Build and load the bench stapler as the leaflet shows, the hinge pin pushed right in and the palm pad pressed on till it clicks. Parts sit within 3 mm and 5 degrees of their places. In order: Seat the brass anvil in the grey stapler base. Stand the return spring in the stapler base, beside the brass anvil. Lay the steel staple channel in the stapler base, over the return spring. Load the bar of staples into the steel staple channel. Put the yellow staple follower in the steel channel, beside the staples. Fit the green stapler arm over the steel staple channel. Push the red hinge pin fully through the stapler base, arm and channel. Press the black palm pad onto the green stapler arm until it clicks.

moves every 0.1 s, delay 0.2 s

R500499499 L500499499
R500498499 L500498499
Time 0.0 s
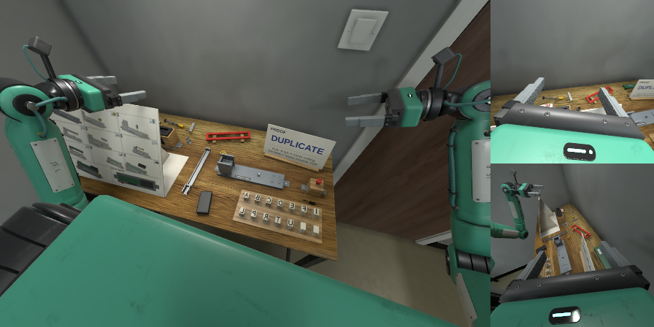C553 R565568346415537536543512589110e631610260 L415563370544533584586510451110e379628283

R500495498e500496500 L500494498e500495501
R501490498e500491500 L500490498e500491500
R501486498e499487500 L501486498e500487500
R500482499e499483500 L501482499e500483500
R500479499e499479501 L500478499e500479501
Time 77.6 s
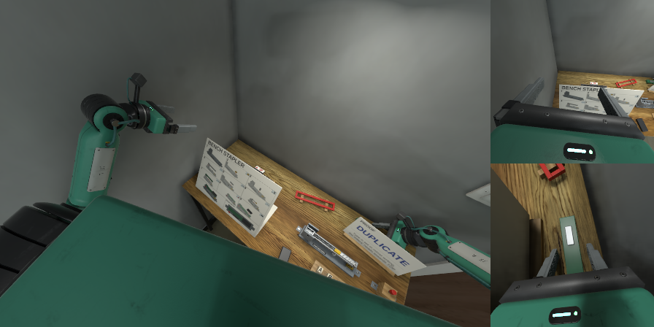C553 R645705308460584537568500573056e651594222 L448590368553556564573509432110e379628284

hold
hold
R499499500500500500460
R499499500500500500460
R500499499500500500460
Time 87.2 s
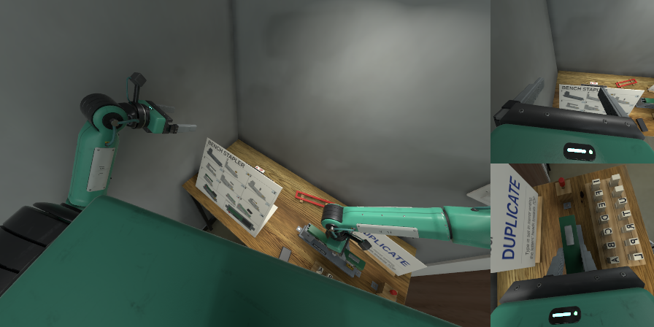C553 R597687281544582463435500424031e638582272 L448590368553556564573509432110e379628284

R499502499498500497500
R499502500498500497500
R499502499498499497500
hold
hold
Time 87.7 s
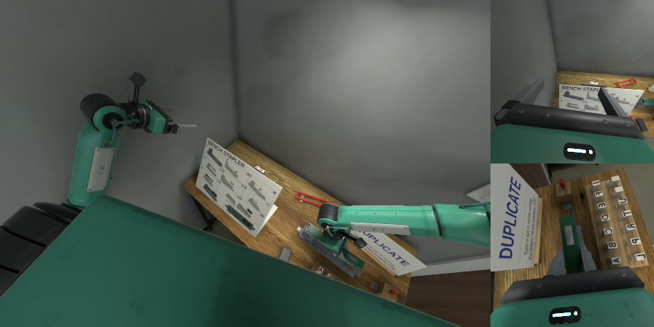C553 R597688281547579460435500424031e636584275 L448590368553556564573509432110e379628284

hold
hold
R500499499
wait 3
R500500498500500501500
R501501498501500502500
hold
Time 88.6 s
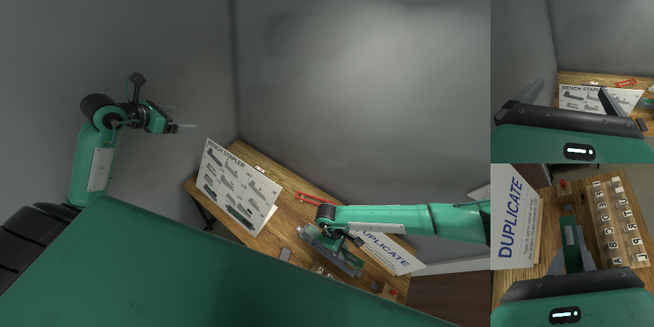C553 R597689281548578460435500424031e635584275 L448590368553556564573509432110e379628284

R500501499502500501500
R500501499502500502500
R500502499
R500502499502499502500
R500503499502499503500
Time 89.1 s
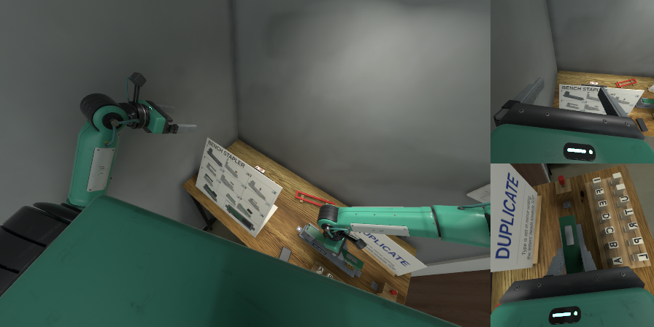C553 R597690281546580461435500424031e636584274 L448590368553556564573509432110e379628284

R500503499502499503500
R500504499502500502500
R500504499502500502500
R500503500502499502500
R500501499502500502500
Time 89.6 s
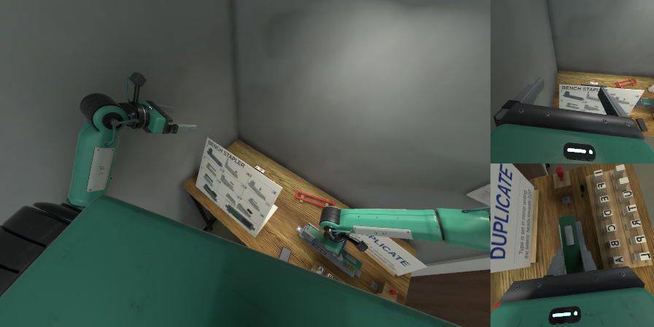C553 R597692281542583464435500424031e637585272 L448590368553556564573509432110e379628284

R500500499501500501500
R500500499
hold
hold
hold
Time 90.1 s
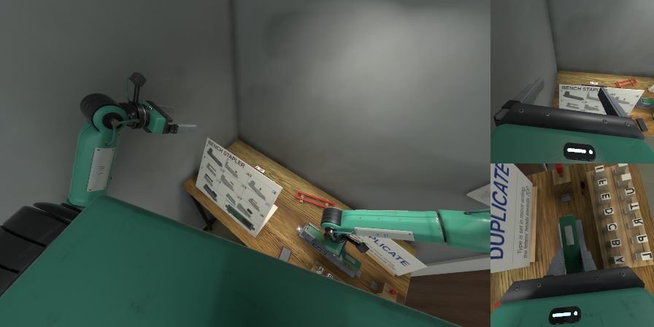C553 R597693281541584465435500424031e638585271 L448590368553556564573509432110e379628284

hold
hold
R500500499
hold
R500499499
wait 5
R500500499500500500513
hold
R501499499
hold
hold
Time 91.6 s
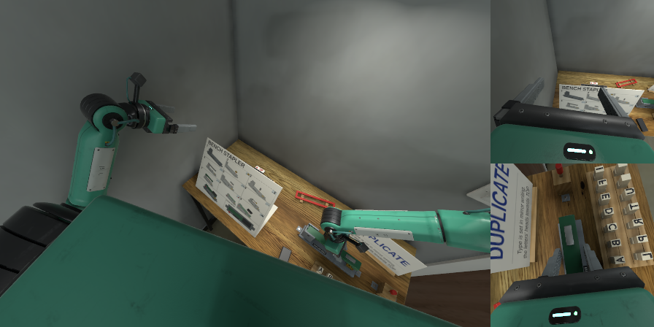C553 R598693281541584465435500424044e638585271 L448590368553556564573509432110e379628284

hold
R500496499500500500495
R500491499
R501485498501503499500
R502481497502507498500
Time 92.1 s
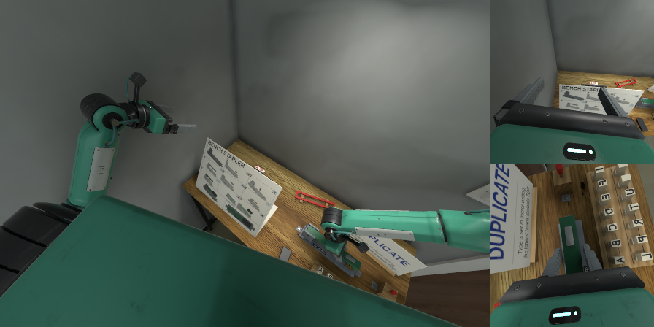C553 R598692281541584465435500424039e639584271 L448590368553556564573509432110e379628284

R504481495503511497500
R505484494504514496500
R508488494504516495500
R509490493505517494500
R509492492505516494500
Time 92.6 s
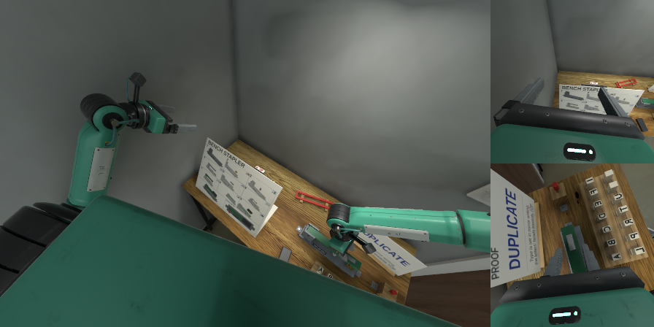C553 R600683280539584462423508437039e643579266 L448590368553556564573509432110e379628284

R510494491505516493500
R510496491505516493500
R511497491506516493500
R510497491506515493500
R510497491506515493500
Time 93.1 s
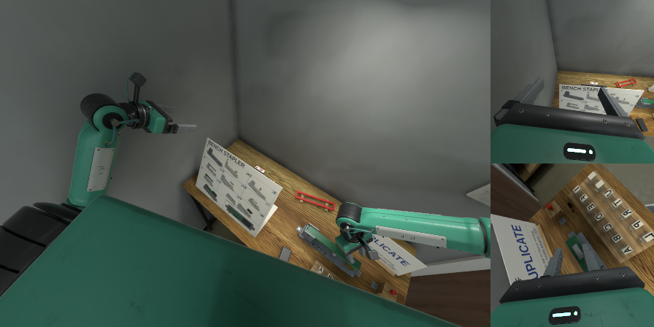C553 R605680276537583459409523465039e648578258 L448590368553556564573509432110e379628284

R510498492507515492500
R510500492507516492500
R509500492507515492500
R509500491507515492500
R508501491507514492500
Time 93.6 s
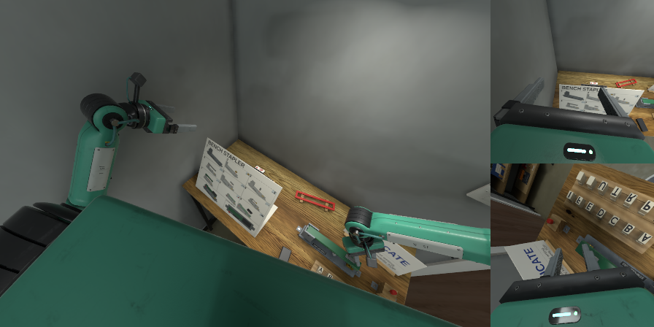C553 R610679272537583458408538493039e650577253 L448590368553556564573509432110e379628284

R508501491507514492500
R508501491508514492500
R509502491509514492500
R508502492508514492500
R508502492508514492500
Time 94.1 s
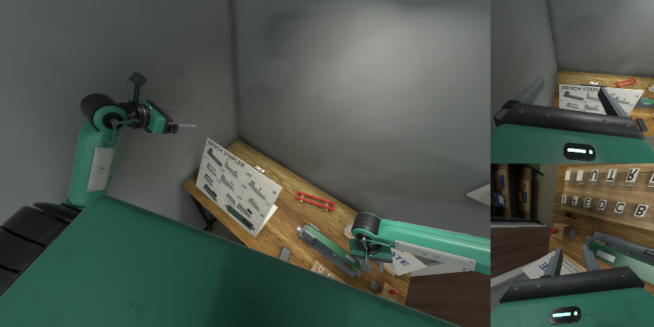C553 R615680268539583459417551524039e653578246 L448590368553556564573509432110e379628284

R508502492509514492500
R507502492509514492500
R507501492509513492500
R507501492509513493500
R507502492509514493500
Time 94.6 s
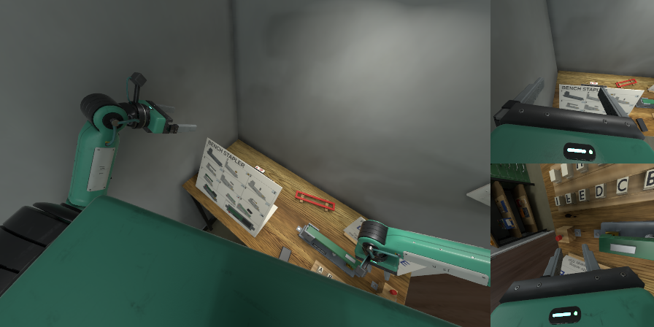C553 R619682264541583462436556553039e654579239 L448590368553556564573509432110e379628284

R507502492510514492500
R508502493510513492500
R508502493510513492500e502499492
R507502493510513493500e501499493
R506501493510513493500
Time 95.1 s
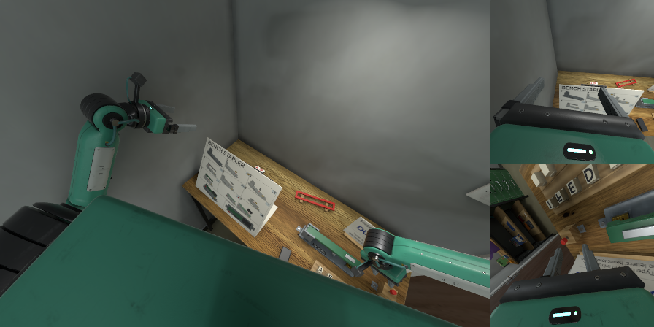C553 R623683260544583466461552576039e656579233 L448590368553556564573509432110e379628284

R507501493510513493500
R507501493511513493500
R506502492511513493500
R507502493511513493500
R507501494511513493500
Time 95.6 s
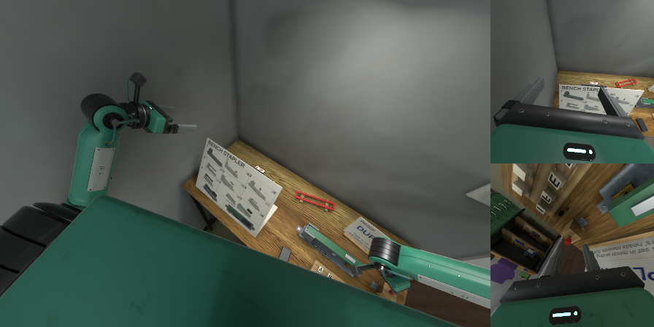C553 R628684256548583471491537593039e656579226 L448590368553556564573509432110e379628284

R507501494511513494500
R506501493511512494500
R506502493512512494500
R506501494511512495500
R505501494510511495500
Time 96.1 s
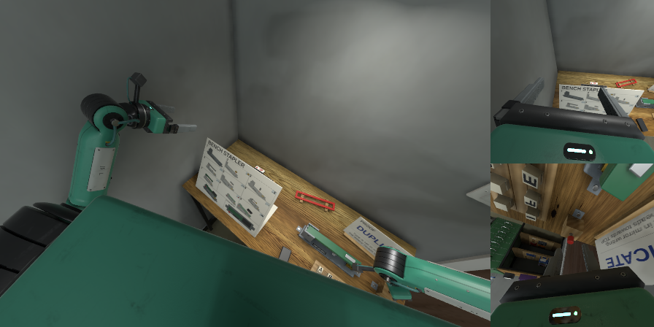C553 R631685253552582477518516597039e657579220 L448590369553556564573509432110e379628284

R503501496508508496500
R502500497505505498500
hold
hold
hold
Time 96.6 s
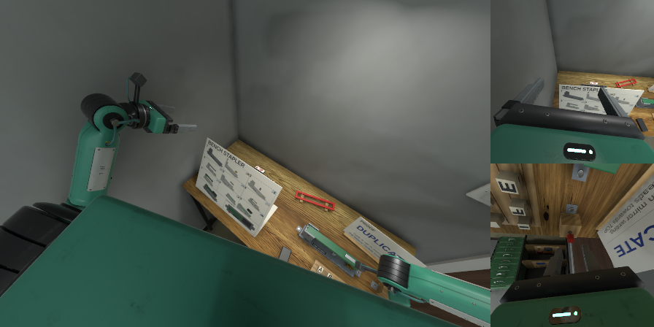C553 R634686251554582480534501594039e657579217 L448590369553556564573509432110e379628284

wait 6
R500502499
R501505498
R502508497500501499500
R503510496
R502511497
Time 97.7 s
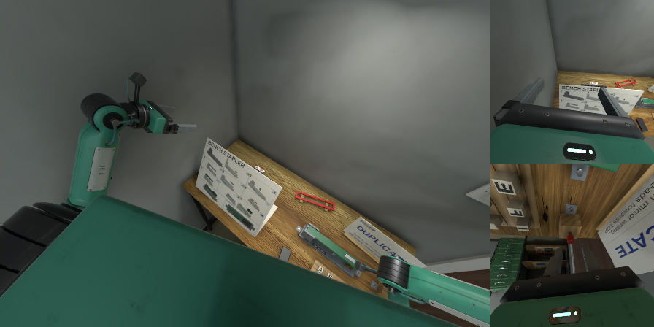C553 R634688251554582480534500594039e657580217 L448590369553556564573509432110e379628284

R501510499
R500507499501500500500
R499505499
hold
hold
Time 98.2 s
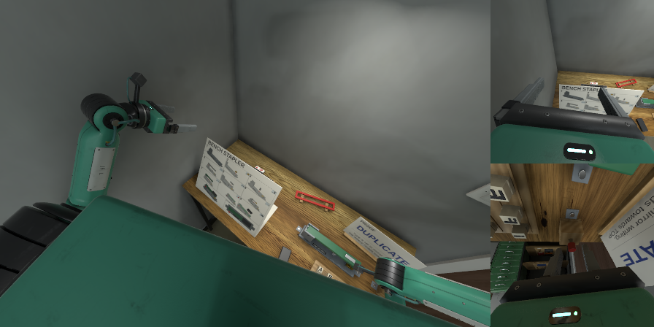C553 R635693250554582480535500594039e656583219 L448590369553556564573509432110e379628284

hold
R500499499500500500460
hold
hold
hold
hold
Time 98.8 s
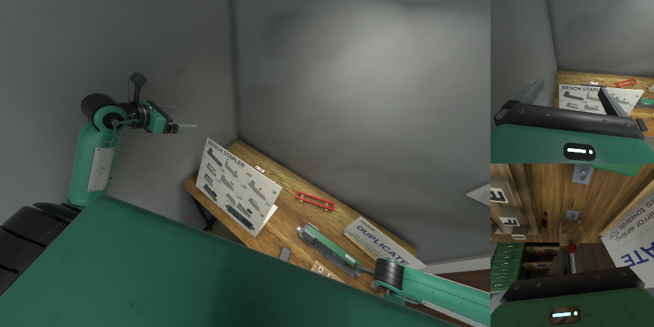C553 R635693250554582480535500594014e656583219 L448590369553556564573509432110e379628284

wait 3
R499496499
R499492499
R500487499
R500483499
R499480500500500501500
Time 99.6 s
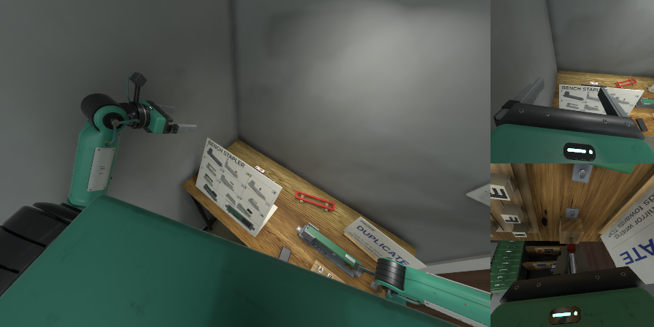C553 R635690250554582480535500594014e656581217 L448590369553556564573509432110e379628284

R498479500501501503500
R495482500503503506500
R493486501504504510500
R491488502505504513500
R488490502506505515500
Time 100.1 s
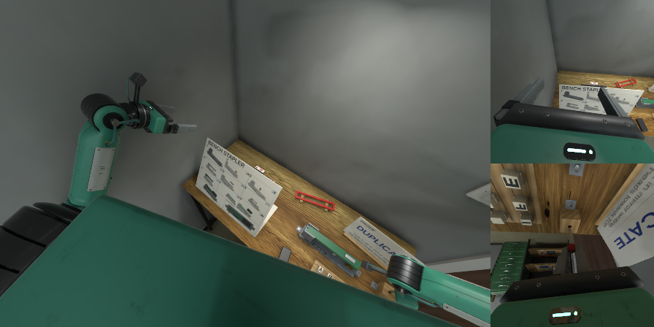C553 R634682250548586481537500593014e658576212 L448590369553556564573509432110e379628284

R486493503506506516500
R485494504505507517500
R484496504505507517500
R483498505505508516500
R482500504505508515500
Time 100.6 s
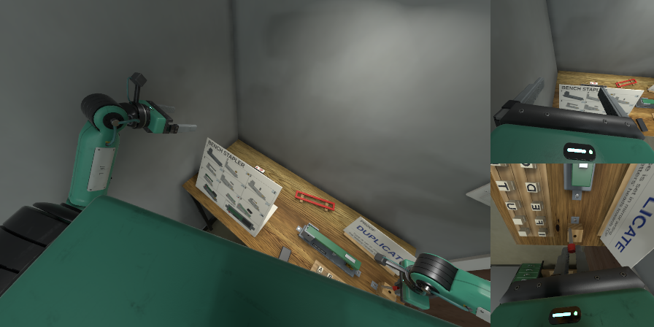C553 R626677253516598487548504587014e658566199 L448590369553556564573509432110e379628284

R482501504504508515500
R482501505504509516500
R482501505504509516500
R481502505503509516500
R481503505503510515500
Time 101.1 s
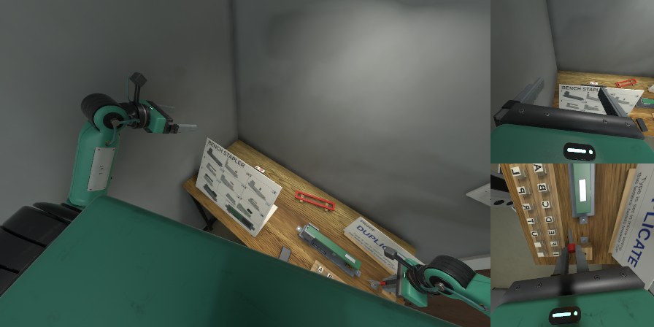C553 R616678256485599495560513579014e657564195 L448590369553556564573509432110e379628284

R481503505502511515500
R482502505502511515500
R481502506502511514500
R481503506501511514500
R481503506500512514500
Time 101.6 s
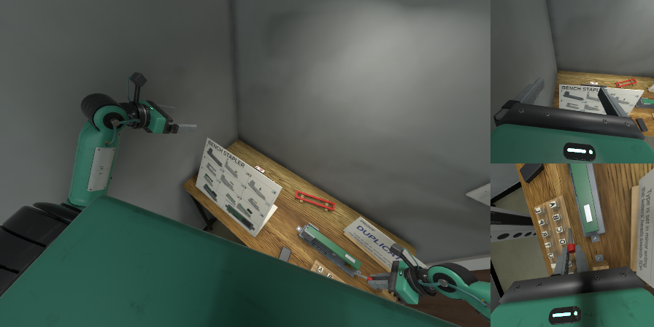C553 R606680260458591505569528566014e657565196 L448590369553556564573509432110e379628284

R481502506500513513500e501505509
R480502506500513512500
R480503507499513512500
R480503506499514511500
R480503507499515510500
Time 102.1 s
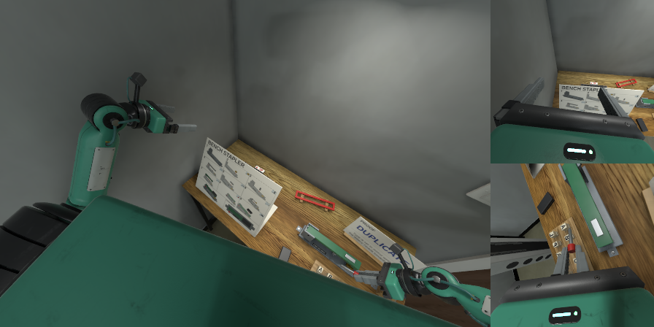C553 R597682263441580516574545550014e657568199 L448590369553556564573509432110e379628284

R480504507498516510500
R479504508497516509500
R479504508497516507500
R479504508498516506500
R479504507498517505500
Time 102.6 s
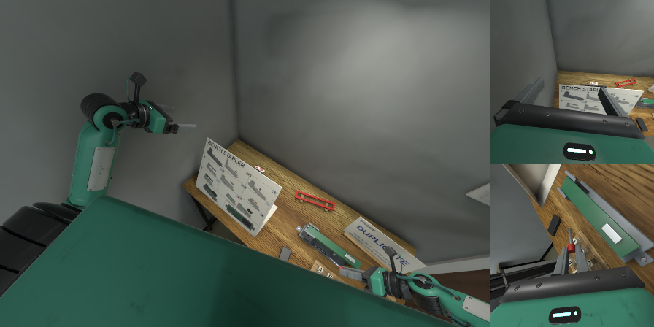C553 R585684268435569532576561523014e657575202 L448590369553556564573509432110e379628284

R480504507498518503500
R480505507498518501500
R481505507498518500500
R481505507499518499500
R482505506499518497500
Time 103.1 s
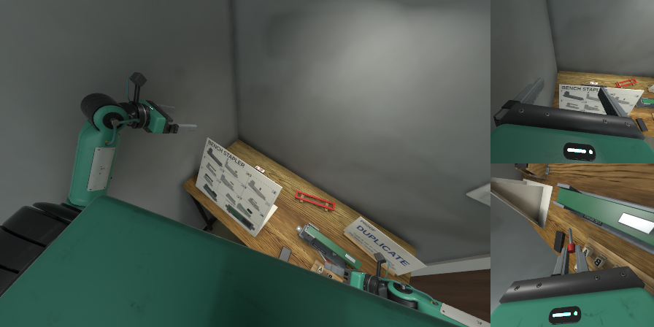C553 R574688272445568550576565495014e653586200 L448590369553556564573509432110e379628284

R483505506500518495500
R484504507501517494500e485530494
R485504506501517493500
R486504506502516492500
R487504506503516491500
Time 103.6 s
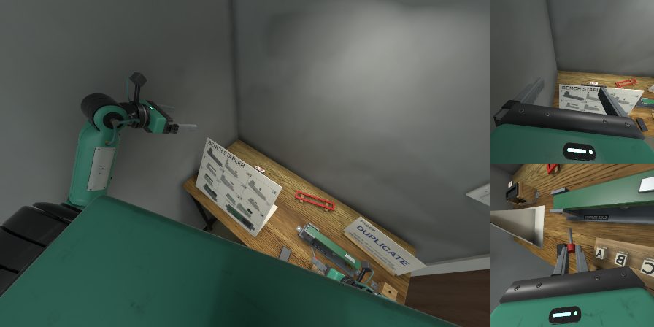C553 R566691276468571562576559472014e648598197 L448590369553556564573509432110e379628284

R488504506503515491500
R489503506504515490500
R490502506504514489500
R491502506505513488500
R492503507506513487500
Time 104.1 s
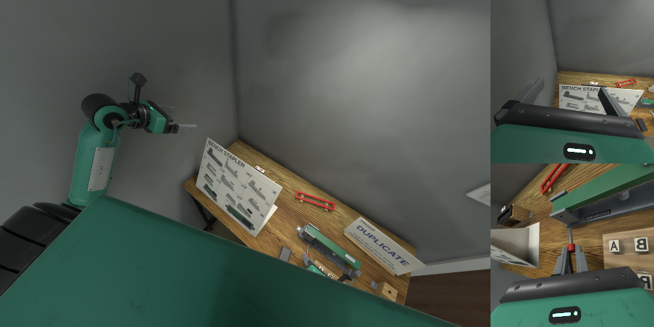C553 R559693280500570571574548453014e635618196 L448590369553556564573509432110e379628284

R494502509506512487500
R495501509506511488500
R498500510505509490500
R501500509504506492500
R503500507502503495500
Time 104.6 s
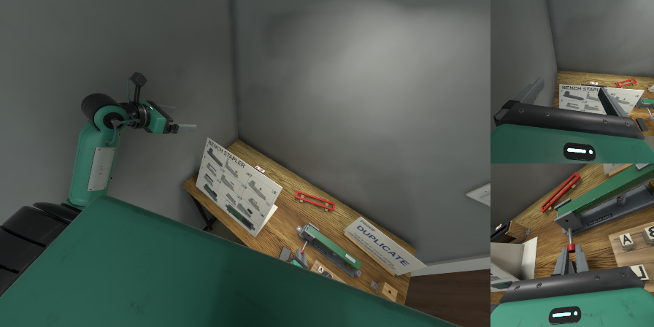C553 R556694285531559575572537441014e617635197 L448590369553556564573509432110e379628284

R503500504501501498500
R502500502
hold
hold
R501499499
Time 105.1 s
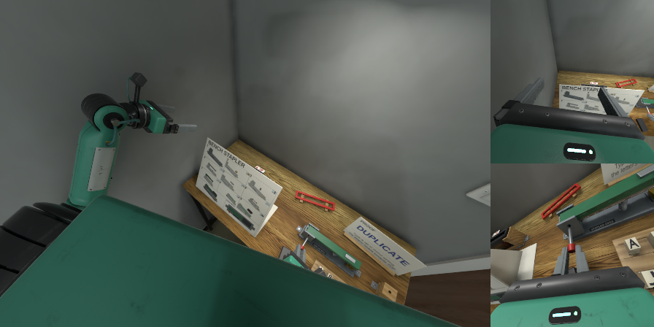C553 R557694288538555575572534439014e611639199 L448590369553556564573509432110e379628284

hold
hold
R500499499
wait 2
R501500500
R501500502
R502500503
R502500503500499500500
R503500503
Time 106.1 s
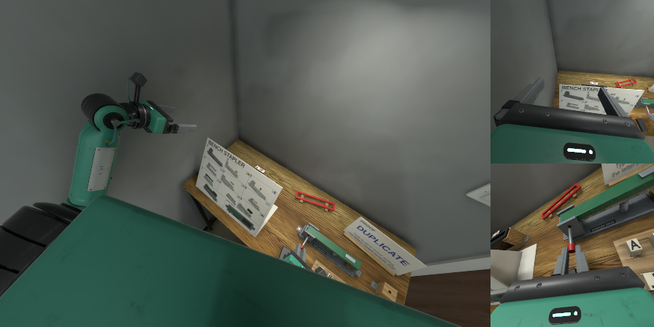C553 R557695289538555575572534439014e612639199 L448590369553556564573509432110e379628284

R504499503
R504499503
R503499503
R504499504
R504499504
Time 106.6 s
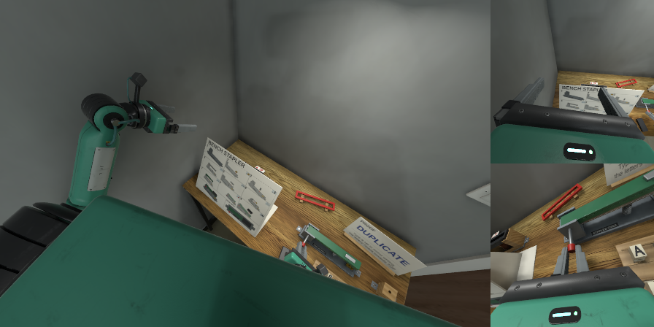C553 R559695291537555575572534440014e613638200 L448590369553556564573509432110e379628284

R504499503
R503499503
R503499503
R503499503
R504499503
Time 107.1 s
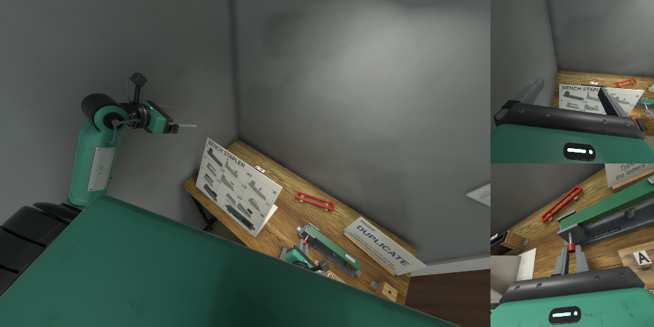C553 R561695293537555575572534440014e613638201 L448590369553556564573509432110e379628284

R504499504
R504499504
R503499503
R503499503
R504499503
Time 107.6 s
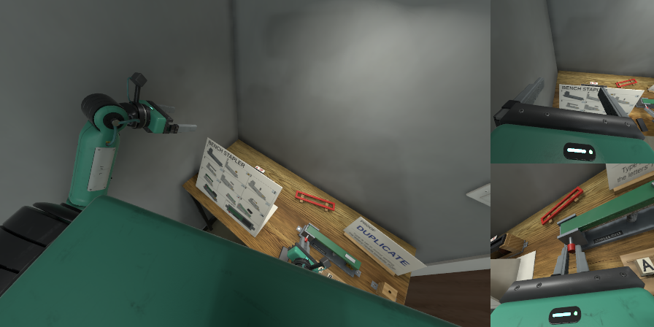C553 R563695296537555575572534440014e614638202 L448590369553556564573509432110e379628284

R504499504
R504499503
R503499503
R503499502
R502499502
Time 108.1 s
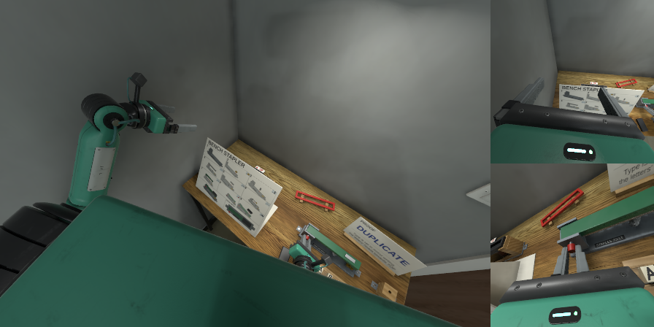C553 R565695298537555575572534440014e615637203 L448590369553556564573509432110e379628284

R502499502
hold
R501499501
hold
hold
R500499499
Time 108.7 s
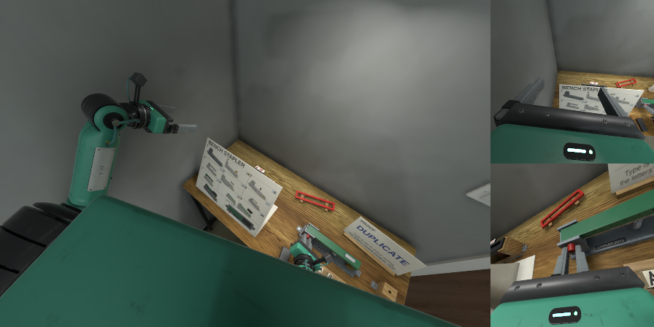C553 R565695299537555575572534440014e616637204 L448590369553556564573509432110e379628284

hold
hold
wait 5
R500499499500500500514
hold
hold
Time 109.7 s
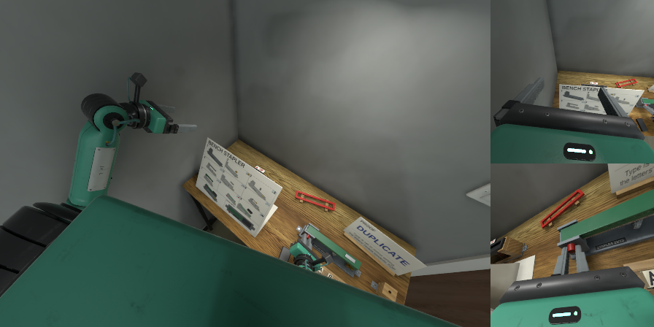C553 R565695299537555575572534440014e616637204 L448590369553556564573509432110e379628284

hold
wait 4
R501500498
hold
hold
R500499499501500500538
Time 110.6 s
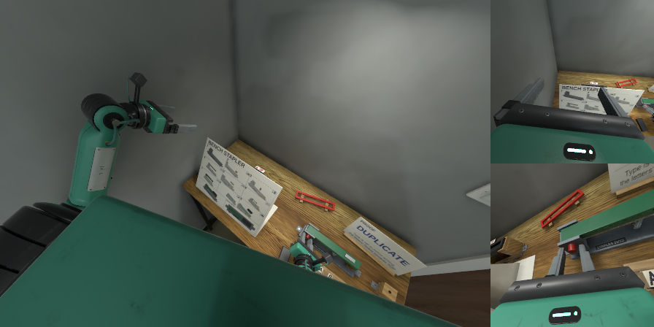C553 R565695299537555575572534440028e616637204 L448590369553556564573509432110e379628284

R500495499
R498491498499500500500
R493486494496499501500
R487484490493498501500
R481489486489496501500
